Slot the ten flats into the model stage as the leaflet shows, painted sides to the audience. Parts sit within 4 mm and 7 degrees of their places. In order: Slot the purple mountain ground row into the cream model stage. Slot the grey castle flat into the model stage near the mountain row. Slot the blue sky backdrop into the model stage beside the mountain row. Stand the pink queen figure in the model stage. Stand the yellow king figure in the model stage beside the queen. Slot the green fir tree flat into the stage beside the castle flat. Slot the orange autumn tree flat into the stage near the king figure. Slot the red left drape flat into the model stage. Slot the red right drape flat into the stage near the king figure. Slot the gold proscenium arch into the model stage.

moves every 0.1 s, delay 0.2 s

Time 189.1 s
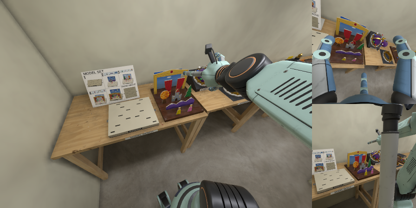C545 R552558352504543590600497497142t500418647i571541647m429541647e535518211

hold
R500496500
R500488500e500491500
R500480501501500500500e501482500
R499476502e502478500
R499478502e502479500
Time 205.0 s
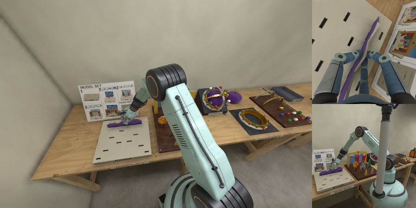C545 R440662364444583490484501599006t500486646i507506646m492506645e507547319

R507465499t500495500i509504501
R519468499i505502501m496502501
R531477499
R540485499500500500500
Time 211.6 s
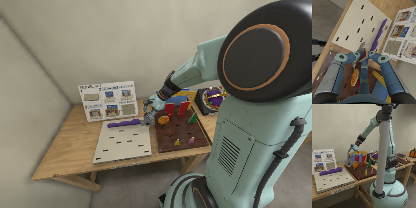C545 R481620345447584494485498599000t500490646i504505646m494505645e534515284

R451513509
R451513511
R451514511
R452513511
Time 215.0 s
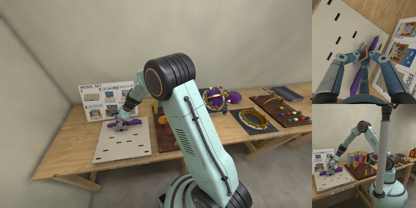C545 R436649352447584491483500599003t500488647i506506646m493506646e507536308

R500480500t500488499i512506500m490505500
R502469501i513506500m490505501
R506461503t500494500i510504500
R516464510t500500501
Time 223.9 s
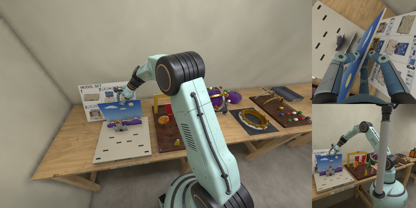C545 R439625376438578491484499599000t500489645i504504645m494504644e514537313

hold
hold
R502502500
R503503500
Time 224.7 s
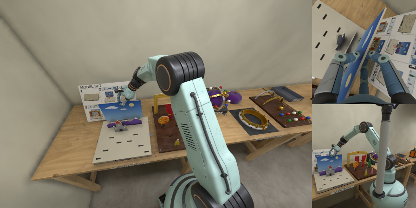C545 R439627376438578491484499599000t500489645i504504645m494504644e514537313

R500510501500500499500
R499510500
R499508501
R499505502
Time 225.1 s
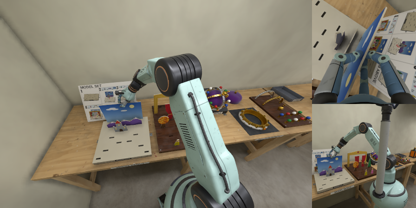C545 R439631376439579491484499599000t500489645i504504645m494504644e513539315

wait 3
Rt500511495i487491491m512492492
Rt500499500i499500500m501500500
Rt500498500i502501500m498501500
R500502500t500497500i503502500m497502500
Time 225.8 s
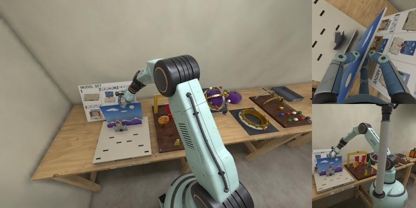C545 R439632377439579491484499599001t500488646i505504646m494504644e513540316

Rt500490500i512506500m491505501
Rt500488500i513506500m490505501
Rt500494500m492504501
Ri505502501m495502501
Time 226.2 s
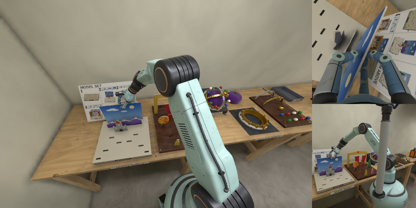C545 R439633376439579491484499599016t500480646i512508646m488508645e513540316

hold
Rm498501501
hold
hold
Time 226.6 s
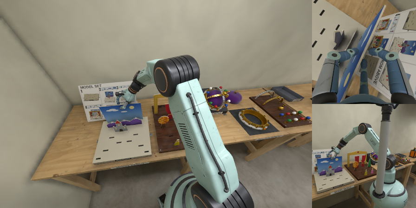C545 R439633376439579491484499599029t500477646i519511647m481511646e513540316

hold
hold
R500499500
R500497500
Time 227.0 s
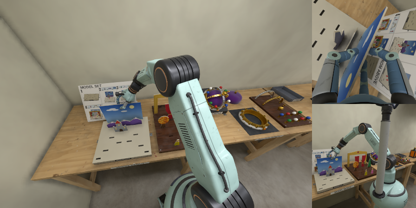C545 R439633376439579491484499599029t500477646i519511647m481511647e513540315

R500489500
R501481499
R504472498
R509466496500500499500
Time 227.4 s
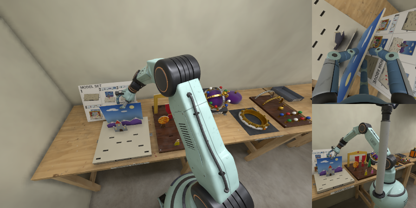C545 R439629376439579491484499599029t500477646i519511647m481511647e514538314

R520474491500500498500
R531487487501500497500
R540499484501500497500
R545506481500500496500
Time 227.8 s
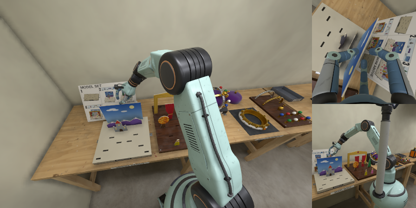C545 R446618374441580492484499599029t500477646i519511647m481511647e520530307

R548509481500500496500
R548509481500500496500
R547509480500500495500
R548509480500500495500
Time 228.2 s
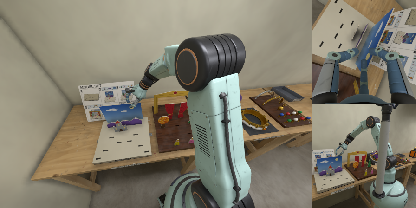C545 R466620365444583493484498599029t500477646i519511647m481511647e528523299

R548510481500500495500
R548511481501500495500
R547511481501500495500
R547511481500500495500
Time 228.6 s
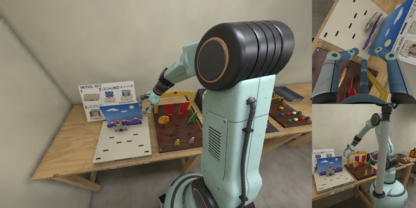C545 R487624357450586494485498599029t500477646i519511647m481511647e536518291

R548512482500500495500
R549513482500500494500
R547514482500500494500
R547514483501500494500
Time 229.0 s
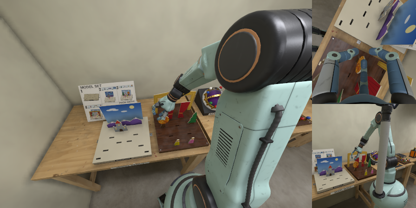C545 R508629348455589495485498599029t500477646i519511647m481511647e541515286

R547515483501500494500
R548516483500500495500
R548516484500500494500
R548516484501500494500
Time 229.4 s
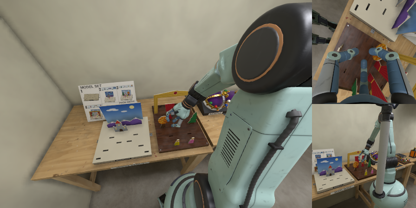C545 R529636340462592496485498599029t500477646i519511647m481511647e546514284

R547516484501500494500
R546517484500500494500
R537516488500501495500
R525515491500500496500
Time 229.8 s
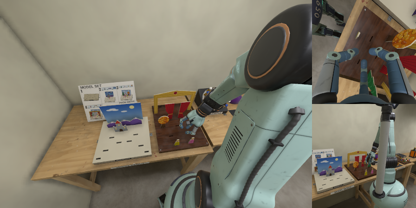C545 R550643333468595497485498599029t500477646i519511647m481511647e551515285

R514517496
R505517499
R501512500
R500506500
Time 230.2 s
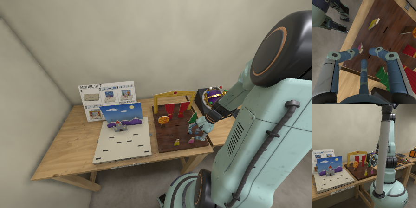C545 R560650329472596497485498599029t500477646i519511647m481511647e555517290

R500502500
hold
hold
R499511500t500504500i496497500m505497500
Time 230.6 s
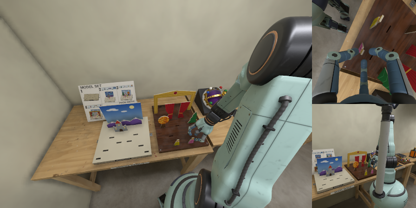C545 R560652329472596497485498599029t500477646i519511647m481511647e556518291

R499523500500501500500
R499527501t500504501i495497500m505497500
R500524500t500504501i495497500m505497500
R500519500t500505500i495497500m505497500
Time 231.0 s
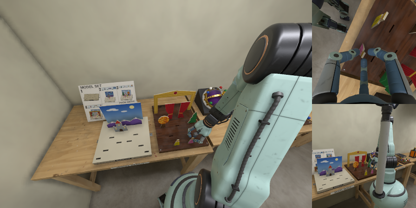C545 R559660329472596497486499599020t500481646i516509647m485509647e559521298

R500512500t500506500i495497500m505497500
R500507500t500506500i495497500m505497500
R500504500t500505500i495497500m505497500
Rt500500499i494497499m501499499
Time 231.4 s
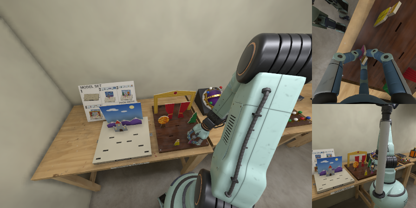C545 R559666329472596498486498599008t500487647i510506647m490506647e561525303

Rt500503499i497498499m502498499
Rt500512494i488492492m512492492
Rt500520489i480487484m522486484
Rt500525484i474483476m528483476
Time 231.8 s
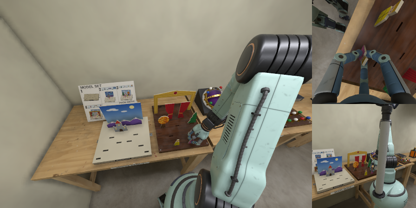C545 R559667329472596498486498599003t500488647i507505647m493505647e561525304

Rt500524485i475483478m526483478
hold
hold
R500489500
R499477500
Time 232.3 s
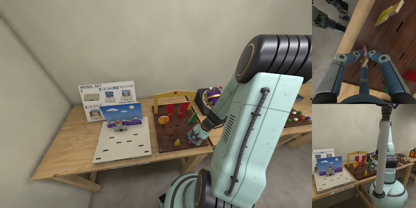C545 R559667329472596498486498599000t500490646i505504646m495504646e561525304

R496469500
R490465501
R477472504
R464483507i476483479m524482479
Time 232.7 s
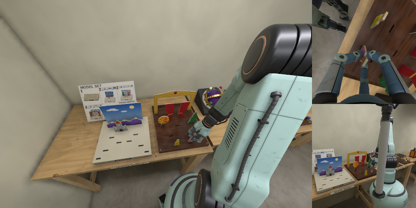C545 R557654330473596498486498599000t500490646i505504646m495504646e555518292

R454490509
R448493509
R446495508
R446495506
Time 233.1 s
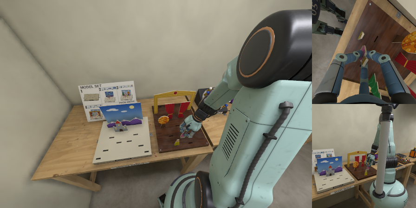C545 R538648333473596497486499599000t500489646i505504646m495504646e546516287

R445497504
R445499502
R444500500i477482479
R444500498
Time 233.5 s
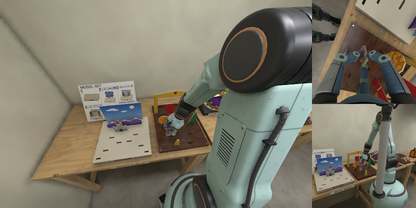C545 R515647335474596498486499599000t500489646i505504646m495504646e538516287

R445501496
R445502496500499501500
R445502496
R444502496i477482479m523481479
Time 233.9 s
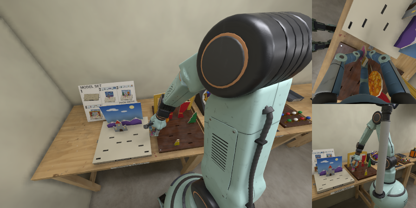C545 R490647334474596498485498599000t500489646i506504646m495504646e529517288

R444502496
R444502497
R444502497i474484478m526484478
R445502496
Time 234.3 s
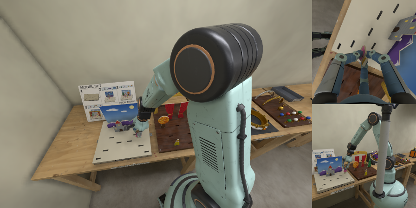C545 R466648332474596498485498599000t500489646i506504646m495504646e518521290

R446503496
R450503497
R462506498
R477510499
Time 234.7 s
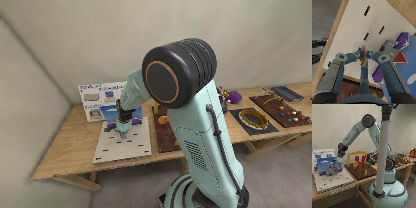C545 R443649330474596498485498599000t500490646i505504646m495505646e506527292

R489514500
R497516500
R500513500
R500507500
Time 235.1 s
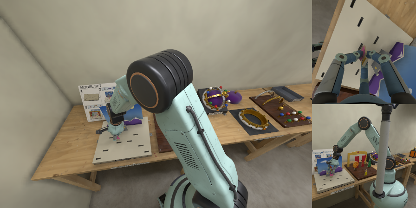C545 R436655330473596498485498599000t500490646i505505646m495505646e501531294

R500503500
hold
hold
hold
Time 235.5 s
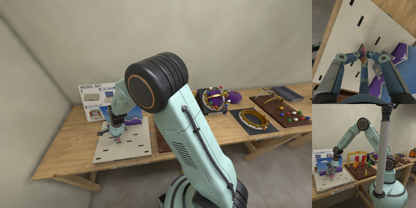C545 R436657330473596498485498599000t500490646i505505646m495505646e500532295

hold
R501503499
R501506499
R500507499
R500508500
R500509500
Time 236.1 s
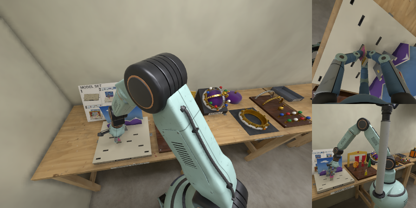C545 R437659329473596498485498599000t500490646i505505646m495505646e499533296

R500510500
R499511501499500498500
R498511501498499497500
R498508501498499498500
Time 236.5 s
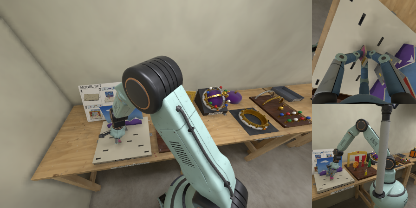C545 R436663330474597497485499599000t500490646i505505646m495505646e497536298

R500505500
hold
R500500500
hold
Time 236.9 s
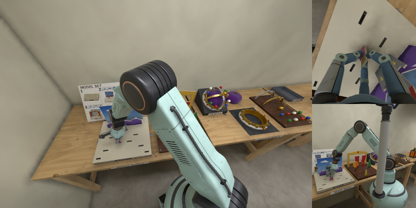C545 R436666330476597495484501599000t500490646i505505646m495505646e495538299

hold
Rt500518490i480487484m520487484
R500499500t500506497i493495496m507495496
R500498500t500499500i501500500m499500500
R500497500t500497500i502501500m498501500
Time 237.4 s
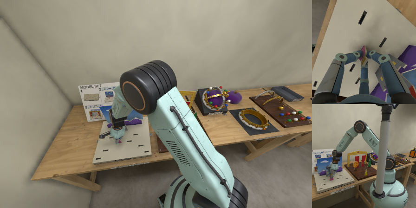C545 R436666330476597495484501599001t500489646i506505646m495505646e495538299

R500490500t500496499i504502499m496502499
R500480500t500488499i511506500m488506500
R502468499t500488500i511505501
R505461499t500495500i509504501m491504501
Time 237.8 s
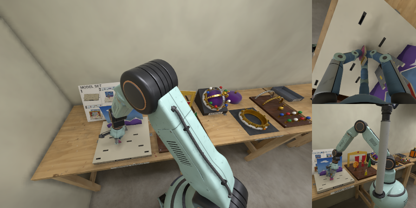C545 R436662330476597495484501599009t500485646i509507646m491507646e497535297

R516468499
R528479500t500502500
R541489499500500500500
R551494499
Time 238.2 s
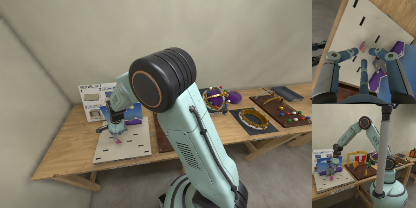C545 R441648329476597496484501599029t500477646i519511647m481511647e507526292

R555496498
R555496498500500500500
R555496499
R556496499
